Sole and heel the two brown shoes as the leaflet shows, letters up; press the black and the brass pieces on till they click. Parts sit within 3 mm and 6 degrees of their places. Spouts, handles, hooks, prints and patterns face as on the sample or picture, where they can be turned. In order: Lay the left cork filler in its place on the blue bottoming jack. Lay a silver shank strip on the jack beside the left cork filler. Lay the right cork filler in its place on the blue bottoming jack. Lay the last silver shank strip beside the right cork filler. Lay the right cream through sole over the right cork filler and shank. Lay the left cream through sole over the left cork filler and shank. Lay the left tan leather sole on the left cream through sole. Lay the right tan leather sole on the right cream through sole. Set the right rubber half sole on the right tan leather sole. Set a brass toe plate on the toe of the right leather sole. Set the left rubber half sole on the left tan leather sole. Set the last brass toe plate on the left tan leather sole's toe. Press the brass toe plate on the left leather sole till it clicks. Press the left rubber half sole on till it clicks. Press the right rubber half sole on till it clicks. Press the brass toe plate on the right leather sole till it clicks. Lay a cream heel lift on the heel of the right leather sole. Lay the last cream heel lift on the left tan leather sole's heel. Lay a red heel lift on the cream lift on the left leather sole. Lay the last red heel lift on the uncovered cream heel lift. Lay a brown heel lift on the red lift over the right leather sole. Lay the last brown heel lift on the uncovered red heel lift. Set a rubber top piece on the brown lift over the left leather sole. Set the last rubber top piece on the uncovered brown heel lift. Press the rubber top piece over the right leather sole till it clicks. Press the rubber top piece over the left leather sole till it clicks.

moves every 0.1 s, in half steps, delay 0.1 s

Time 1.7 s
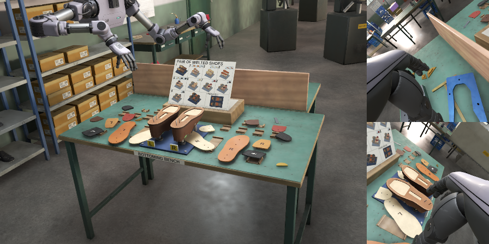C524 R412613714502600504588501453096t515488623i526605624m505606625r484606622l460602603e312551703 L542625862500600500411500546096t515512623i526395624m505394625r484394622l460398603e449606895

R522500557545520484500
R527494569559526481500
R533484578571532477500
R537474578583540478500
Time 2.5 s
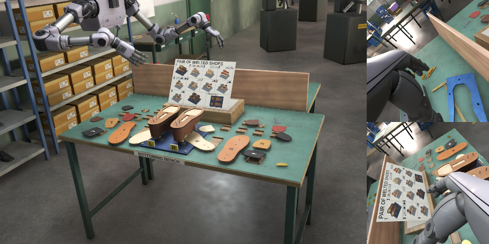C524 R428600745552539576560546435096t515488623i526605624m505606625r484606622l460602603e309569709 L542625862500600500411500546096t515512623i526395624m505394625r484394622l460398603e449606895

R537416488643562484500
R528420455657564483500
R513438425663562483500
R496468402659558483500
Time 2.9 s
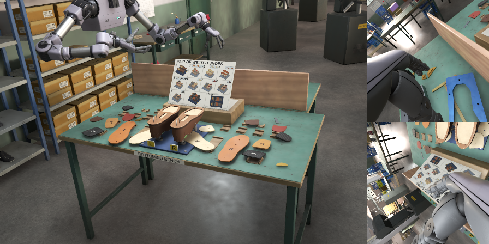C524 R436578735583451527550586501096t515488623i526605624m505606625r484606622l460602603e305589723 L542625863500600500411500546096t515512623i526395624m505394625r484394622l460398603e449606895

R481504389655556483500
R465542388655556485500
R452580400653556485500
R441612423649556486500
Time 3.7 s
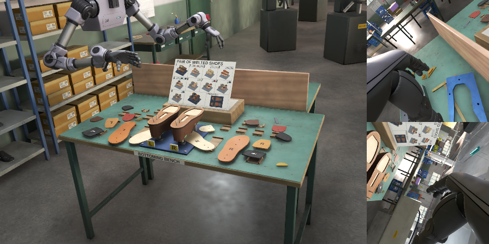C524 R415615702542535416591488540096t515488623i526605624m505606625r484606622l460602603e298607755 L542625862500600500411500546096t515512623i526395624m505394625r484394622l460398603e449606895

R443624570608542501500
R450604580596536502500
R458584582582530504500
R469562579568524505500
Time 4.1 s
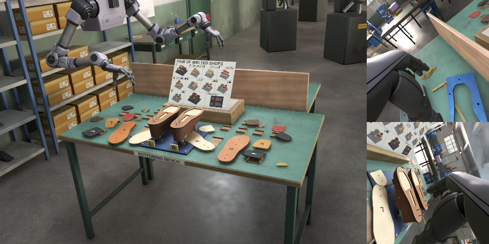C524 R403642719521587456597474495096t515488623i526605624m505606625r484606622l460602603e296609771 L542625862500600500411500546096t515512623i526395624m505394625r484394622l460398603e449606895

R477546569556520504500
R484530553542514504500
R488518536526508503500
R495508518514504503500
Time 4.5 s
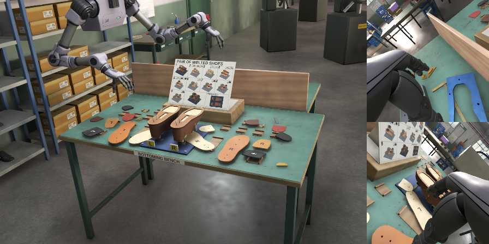C524 R398652734515598489595483474096t515488623i526605624m505606625r484606622l460602603e295609781 L542625862500600500411500546096t515512623i526395624m505394625r484394622l460398603e449606895

R500502506
hold
hold
R500500500
hold
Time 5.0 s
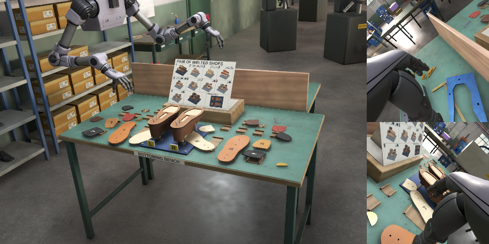C524 R397653736514599493595485472096t515488623i526605624m505606625r484606622l460602603e295610782 L542625862500600500411500546096t515512623i526395624m505394625r484394622l460398603e449606895

Rr501484501l501495502
Rr504456492l506472506
Rr505438465l512443491
Rr503452448l511442462
Rr501478457l506466453
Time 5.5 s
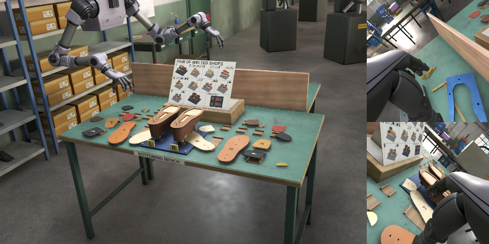C524 R397653736514599493595485472096t515488623i526605624m505606625r488562613l467572609e295610782 L542625862500600500411500546096t515512623i526395624m505394625r484394622l460398603e449606895

Rr500496479l501491468
Rr500499493l500501487
Rt500501500i500499500m500499500r500500496l500500495
R494506500502508500500t500504501i500496501m500495500r500501497 L486504499
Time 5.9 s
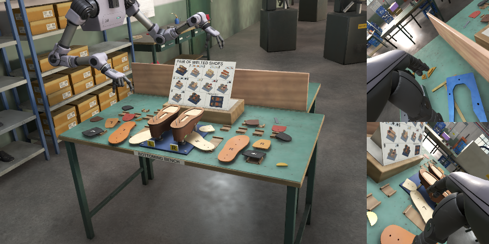C524 R397653736514599493595485472096t515488623i526605624m505606625r489539569l473537562e295610782 L542625862500600500411500546096t515512623i526395624m505394625r484394622l460398603e449606895

R488514501504516502500t500507501i499493501m500492500 L470510501500502498500
R480524505506526506500t500510501i499491501m500490500 L450518504500504498500
R476532505510536506500t500511501i499490500m500490500 L436524503498504496500
R468540505512544507500t500511500i499490500m500490500 L418530504498506496500
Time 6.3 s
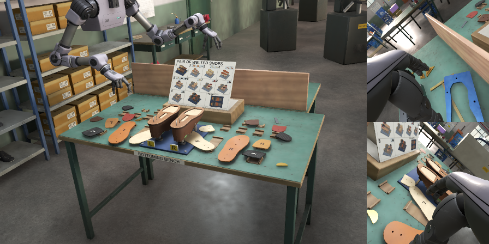C524 R395655736511599494591488461088t515495624i525598626m505599625r489540566l473537559e297610788 L536627862501600500412501547096t515512623i526395624m505394625r484394622l460398603e444609899

R462546502514550507500t500507501i500498500m500497500r500500499l500501500 L404534504498506496500
R460548504516554507500t500499500i500501500 L398536504498506496500
R458550504516556505500t500501500i500498500m500498500 L398536504496508496500
R458550504518558503500t500507500m500495500 L398536504496508496500
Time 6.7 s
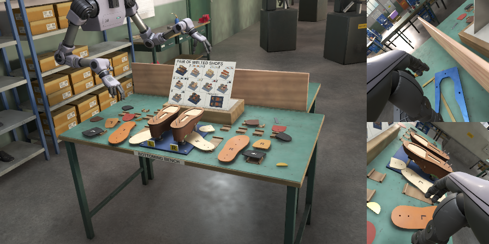C524 R387665738506600502572497431072t515504625i525591626m505592625r489540566l473538559e300610799 L517634863505600499414505550096t515512623i526395624m505394625r484394622l460398603e426615911

R458550504518556501500t501521499i499491500m500489499r500500498l500500498 L398536504498508496500
R458548502516554499500t500499500i500500499m500499500r500500501l500499500 L400536502498506496500
R458550504516556499500t500494499i500501499r500500501l500500501 L400536504498506496500
R456550506516556497500i500503500 L396538505496508496500
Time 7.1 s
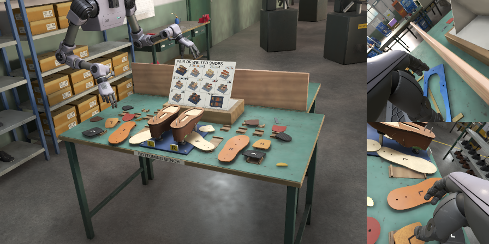C524 R378676739509599513537509408053t516516625i524585626m505584625r489540565l473538558e299609802 L495641864509600497417510555096t515512623i526395624m505394625r484394622l460398603e404615921

R456548504516554495500 L400536504496508496500
R460544504514550495500 L410532502498506496500
R466538503512544495500 L422528501498504496500
R476530503508534494500t500496500i500503500m500504500 L440522503498504498500
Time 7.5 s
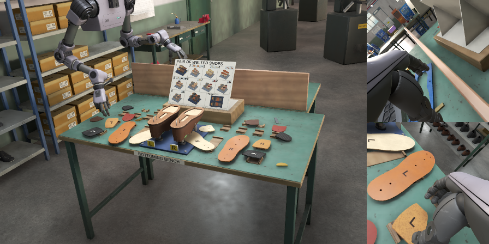C524 R369686740518596519499520402067t515505624i524588625m505588625r489540566l473538560e298608802 L473649865513599494420514559096t515512623i526395624m505394625r484394622l460398603e379613923

R480522503506524494500t500494500i501506500m500506500 L456516502498504500500
R490512502504514496500 L474510501
hold
R496500496
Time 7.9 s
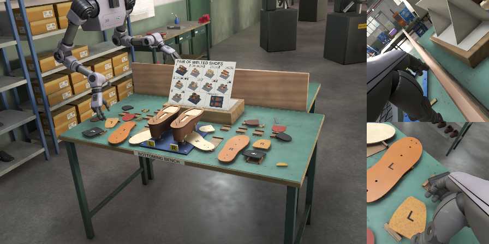C524 R365691741526594520481526405077t515501624i525593626m505593625r489540566l473538560e297608801 L464652866515599493421516559096t515512623i526393624m505394625r484394622l460398603e367609921

L492504492i500502501
hold
Li500503501
R494498494
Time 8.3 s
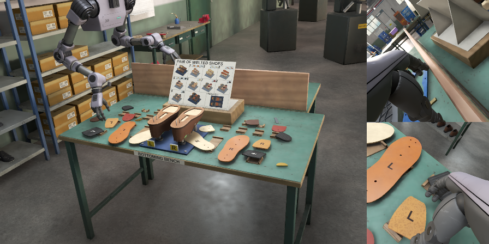C524 R365691741526594520480526405079t515500624i525594626m505594625r489540566l473538560e297608801 L464652866515599493420516558096t515512623i526393624m505394625r484394622l460398603e366609921

R492498492
hold
R494498496
R494498496
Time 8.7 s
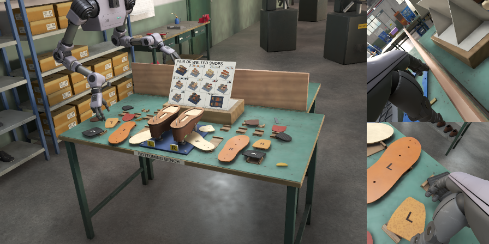C524 R365691741526594520481526405079t515500624i525594626m505594625r489540566l473538560e296608800 L464652866515599493420516558096t515512623i526395625m505394625r484394622l460398603e366609921

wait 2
R500504494
R506514492
R510524490
R514534491498500500500
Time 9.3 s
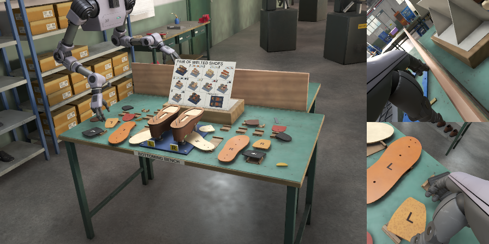C524 R366693740526594520481526405079t515500624i525594626m505594625r489540566l473538560e297609799 L464652866515599493420516558096t515512623i526395625m505394625r484394622l460398603e366609921

R514540493
R512538497
R506530498
R502524500 Li500499500
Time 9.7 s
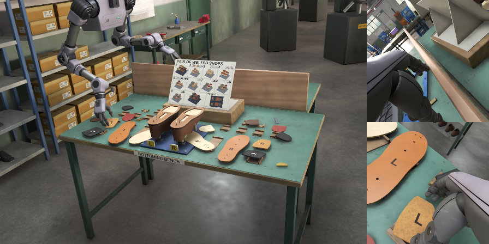C524 R370701740526594520481525405079t515500624i525594626m505594625r489540566l473538560e303613799 L464652866515599493420516558096t515512623i526395625m505394625r484394622l460398603e366609921

R500514498
R496506498
Rt500501501
Rt500503501m500499501
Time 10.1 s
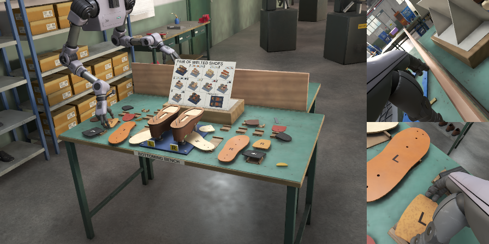C524 R370704740526595519481525405080t515499624i525594626m505594625r489540566l473538560e305614799 L464652866515599493420516558096t515512623i526395624m505394625r484394622l460398603e366609921

Rt500507501i500497500
Rt500505500i500496500
Ri500495500
Rt500505500i500495500
Rt500506500i500495500
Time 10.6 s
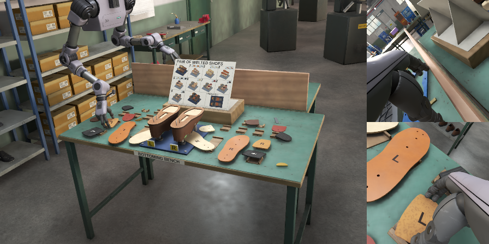C524 R370704740526595519481525405076t515501624i524591625m505594625r489540566l473538560e305614799 L464652866515599493420516558096t515512623i526395624m505394625r484394622l460398603e366609921

Ri500495500
Rt500501500i500495500
Rt500505501i500498500m500498500l500500499
Rt500509501i500497500m500497500r500500497l500500497
Li500499500
Rr500500497
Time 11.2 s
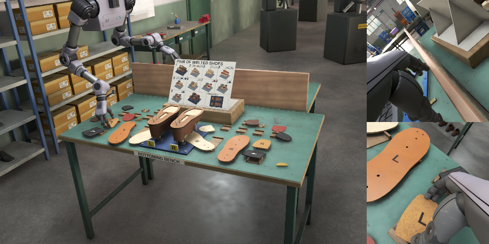C524 R370704740526595519481525405074t515501624i524587625m505594625r489540565l473538558e305614799 L464652866515599493420516558096t515512623i526395624m505394625r484394622l460398603e366609921

Rr500500497l500500498
hold
hold
Rr500501498l500501498
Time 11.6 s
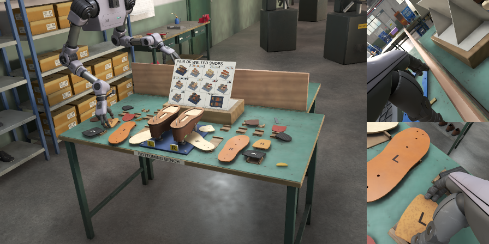C524 R370704740526595519481525405074t515501624i524587625m505594625r489540561l473538556e305614799 L464652866515599493420516558096t515512623i526395625m505394625r484394622l460398603e366609921

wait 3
R496502500
R496500500
R496496500 Li500498499
R494492498
R494486498
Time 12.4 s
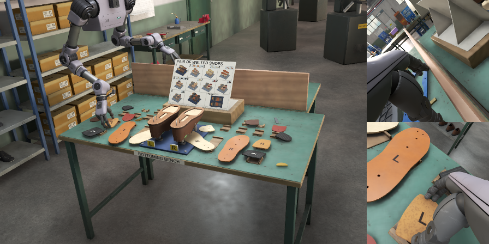C524 R371703740526594520481525405072t515503624i524587625m505593625r488541559l473539554e305614799 L464652866515599493420516558096t515512623i526395625m505394625r484394622l460398603e366609921

R494482496l500500499
R496476496
R496472496
R496472496
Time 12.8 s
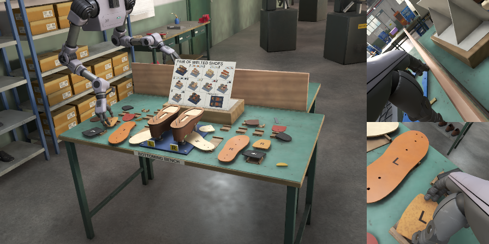C524 R370700740526594520481525405069t515505625i524585625m505594625r488541559l473539553e304613800 L464652866515599493420516558096t515512623i526395625m505394625r484394622l460398603e366609921

R496474498
R496478496
R496484496 Li500497499
R496490496
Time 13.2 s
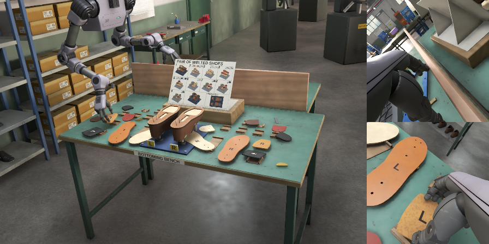C524 R370694740526594520481525405069t515505625i524585625m505594625r488541559l473539553e302611801 L464652866515599493420516558096t515512623i526395625m505394625r484394622l460398603e366609921

hold
hold
Li500498499
hold
R496494496
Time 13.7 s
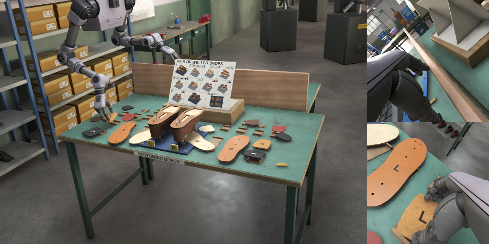C524 R370693740526594520481525405069t515505625i524585625m505594625r488541559l473539553e302611801 L464652866515599493420516558096t515512623i526394624m505394625r484394622l460398603e366609921

R496478496
R500462496500494500500
R512456497498478502500
R526458499494462502500
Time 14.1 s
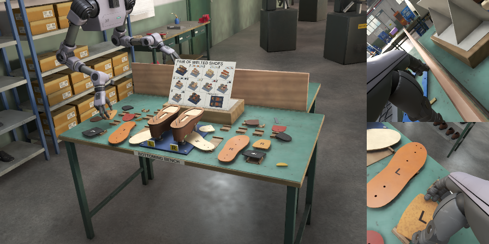C524 R371687740525594520484525404069t515505625i524585625m505594625r488541559l473539553e300610801 L464652866515599493420516558096t515512623i526395625m505394625r484394622l460398603e366609921

R538462500492448502500
R546466500492440500500
R548470498492438500500
R544472500490438500500 Li500496498
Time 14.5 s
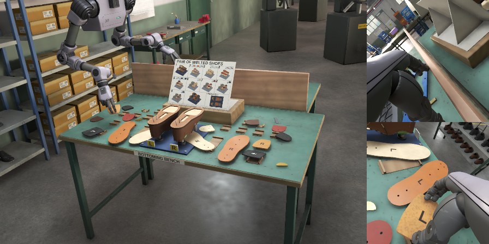C524 R381679741515596524527519406069t515505625i524585625m505594625r488541559l473539553e302611800 L464652866515599493420516558096t515512623i526395625m505394625r484394622l460398603e366609921

R546470502490436498500
R546470502492436498500
R546470500492436496500 Li501495498
R546470500492434496500 L494502492500506500500i501495497
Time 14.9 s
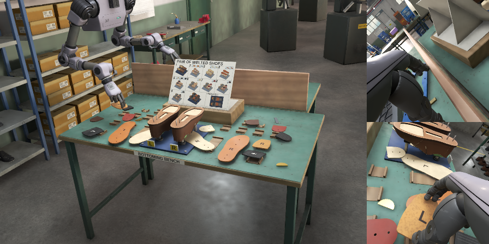C524 R390674742507597522564513424069t515505625i524585625m505594625r488541559l473539553e304613797 L464652866515599493420516558096t515512623i526395625m505394625r484394622l460398603e366609921

R546472502494436496500
R546472502496438494500 Li501495497
R546472502496436492500
R544472500496436494500 Li501494497
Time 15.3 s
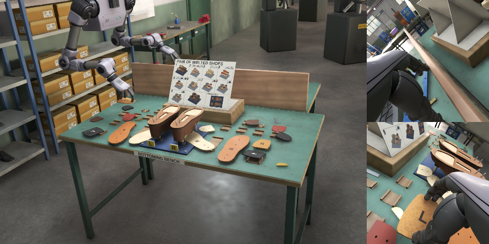C524 R401668744501598519592507461069t515506625i524585625m505594625r488541559l473539553e308617786 L464652866515599494420516558096t515512623i526395624m505394625r484394622l460398603e365609920

R544470500496436494500
R542472500498440492500 Li501493497
R540476500500446492500 Li501493496
R534478499500452494500
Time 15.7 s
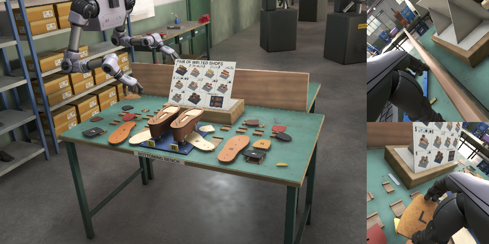C524 R411662745498599516600501507069t515506625i524585625m505594625r488541559l473539553e315620772 L464652866515599494420516558096t515512623i526394624m505394625r484394622l460398603e365609920

R524482499500462496500 Li501493496
R516488497500474498500
R508496496500486500500 Li501492496
R500498496 Li501492496
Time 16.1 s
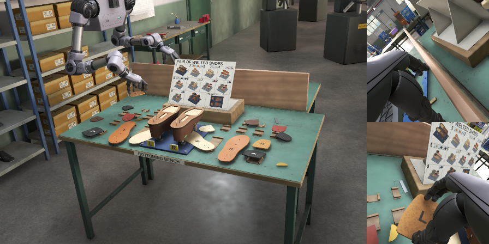C524 R416659745497599515595498532069t515506625i524585625m505594625r488541559l473539553e324621765 L464652866515599494420516558096t515512623i526394624m505394625r484394622l460398603e365609920

hold
Li501492496
L496502490i501492496
Li501492496
R498500496
R500502496 Li501491496
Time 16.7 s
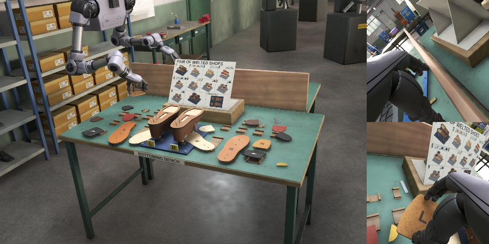C524 R416659745497599516595498532069t515506625i524585625m505594625r488541559l473539553e325622764 L464652866515599494420516558096t515512623i526394624m505394625r484394622l460398603e365609920

hold
hold
Li501492496
hold
L504498494
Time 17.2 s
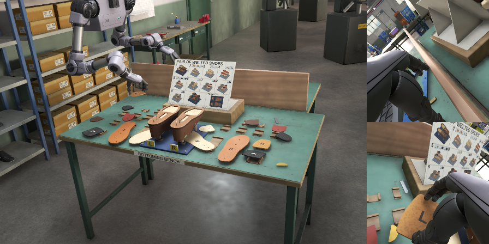C524 R417659745497599516595498532069t515506625i524585625m505594625r488541559l473539553e325622765 L463652866515599494420516558096t515512623i526393624m505394625r484394622l460398603e365609920

L514490503
L528476505
L542460500
L548452490i500502501
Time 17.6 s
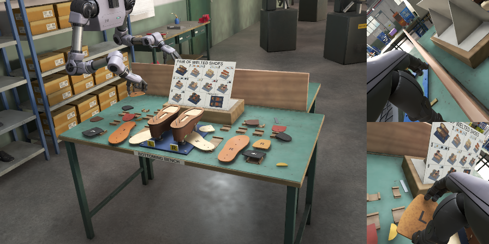C524 R416659744497599516595498532069t515506625i524585625m505594625r488541559l473539553e325622765 L466650867514599493421516559096t515512623i526390622m505394625r484394622l460398603e371608927

L551446482i500504502
L549446480i500504502
L547446480i500503501
L539456482
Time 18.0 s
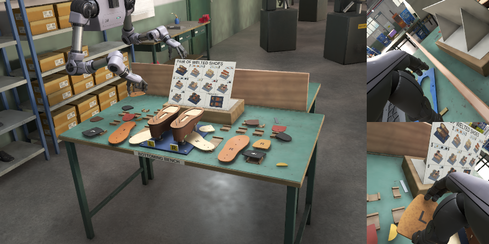C524 R416659745497599516595498532069t515506625i524585625m505594625r488541559l473539553e325622765 L477639864514599493422516560096t515512623i526393624m505394625r484394622l460398603e387610929

L531466485
L518480493
L506492498
hold
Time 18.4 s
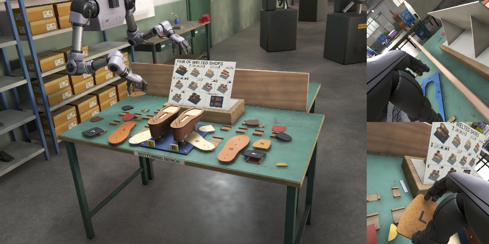C524 R416659745497599516595498532069t515506625i524585625m505594625r488541559l473539553e325622765 L483631861514599493422516560096t515512623i526397625m505394625r484394622l460398603e397612927

hold
hold
B500497503
B501490511
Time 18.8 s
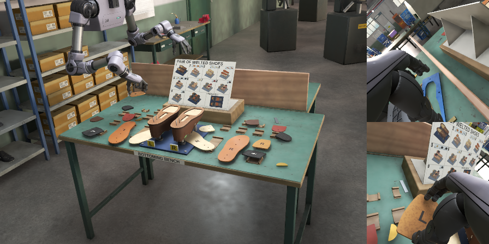C524 R416659745497599516595498532069t515506625i524585625m505594625r488541559l473539553e325622765 L483631861514599493422516560096t515512623i526397625m505394625r484394622l460398603e397612927

B503481522
B504471533
R500498498 B506462543
B507454552
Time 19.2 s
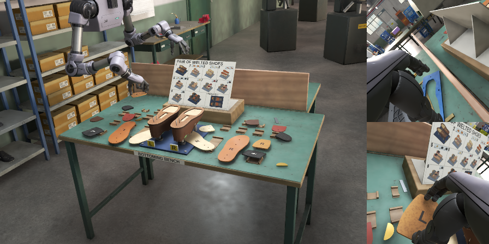C524 R419659741496599515593498538069t515506625i524585625m505594625r488541559l473539553e327622756 L479631861515599494418516556096t515512623i526397625m505394625r484394622l460398603e389612922

B508448559
B510442567
B511437571
B512435574
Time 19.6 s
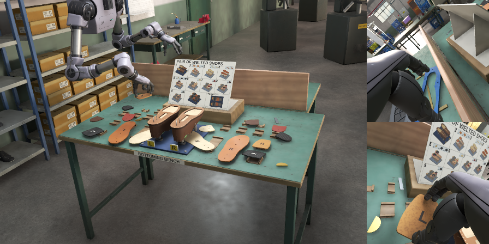C524 R428659731493599514585498553069t515506625i524585625m505594625r488541559l473539553e336622729 L466631860516599496410516540096t515512623i526397625m505394625r484394622l460398603e367612903

B512434576
B512432578
B512433577
B512436573
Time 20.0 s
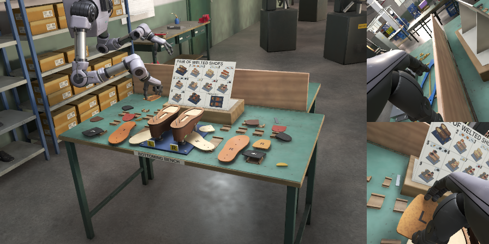C524 R443659721490599512570498571069t515506625i524585625m505594625r488541559l473539553e353622698 L451631854516599500403516519096t515512623i526397625m505394625r484394622l460398603e344612874

B511439570
B509445563
L500500502 B507452555
B506458548
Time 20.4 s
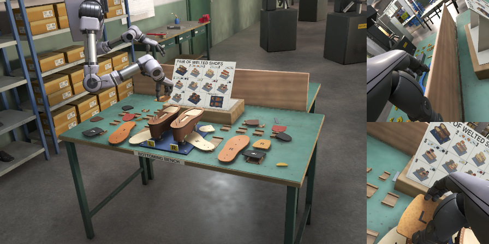C524 R459659714487599510554499584069t515506625i524585625m505594625r488541559l473539553e375622673 L439631846516599503401516498096t515512623i526397625m505394625r484394622l460398603e329612844

B505467538
B504476528
B502485517
hold
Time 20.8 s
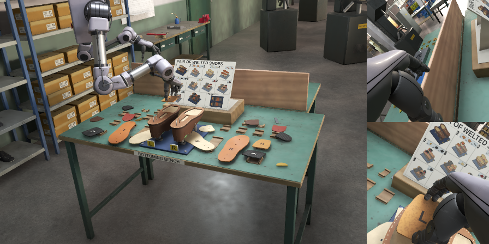C524 R468659712486599508543498590069t515506625i524585625m505594625r488541559l473539553e390622661 L432631841515599505402516486096t515512623i526397625m505394625r484394622l460398603e324612825

hold
hold
R500500500
hold
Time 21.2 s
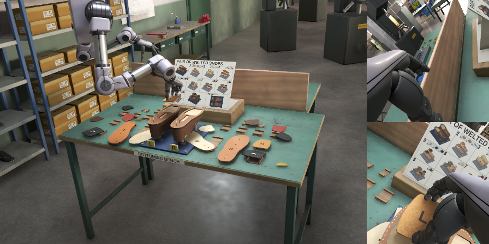C524 R469659712486599508542498591069t515506625i524585625m505594625r488541559l473539553e391622660 L431631841515599506402516485096t515512623i526397625m505394625r484394622l460398603e324612823

hold
R500502500 L498502500
R498510496500502500500 L488514491
R494522494 L477528483
